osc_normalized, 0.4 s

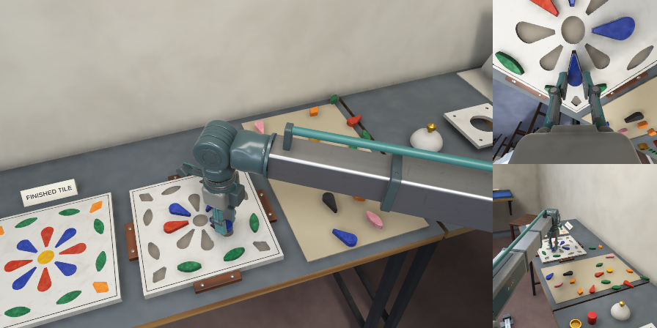R 603 586 51, 0 0 -100, 57 -82 0, 26. Base. Camera 69 776 780, 65 -30 -70, -46 -89 -4

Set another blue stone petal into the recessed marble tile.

[0.001, 0.002, -0.076, 0.000, 0.000, 0.000, 0.65, 0.000, 0.000, 0.000]
